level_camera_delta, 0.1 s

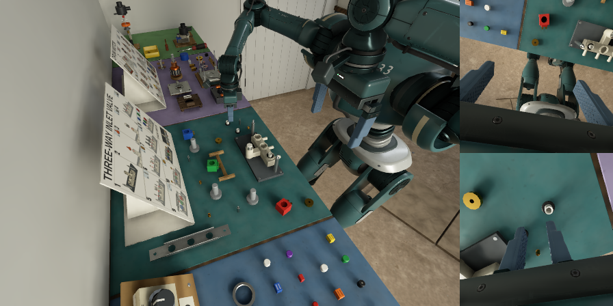R -13 557 756, 0 100 -1, -4 1 100, 28. L 205 301 376, 0 100 0, -34 0 94, 110. Base. Camera 617, -2 71 70, 100 3 0

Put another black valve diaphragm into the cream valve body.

R488514518501506501500 L500500500
